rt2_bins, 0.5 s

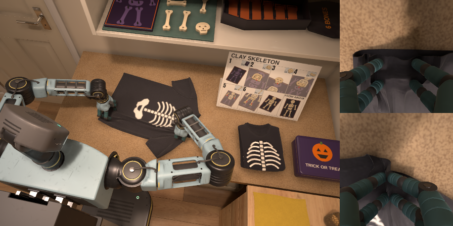R 384 -349 15, 0 0 -100, -99 15 0, 0, tips 18 -21 129, 19 -5 127, -19 -3 128, -19 -18 130. L 443 47 16, 0 0 -100, 99 -15 0, 41, tips 18 30 131, 19 -27 131, -19 -28 131, -19 29 131. Base. Camera -107 -388 1164, 47 9 -88, 19 -98 0

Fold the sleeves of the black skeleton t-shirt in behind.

0 128 128 128 128 128 128 255 128 128 128 128 128 128 128 128 128 128 128 128 127 121 129 128 128 128 179 128 116 126 128 145 126 128 145 127 128 111 125 128 128 128
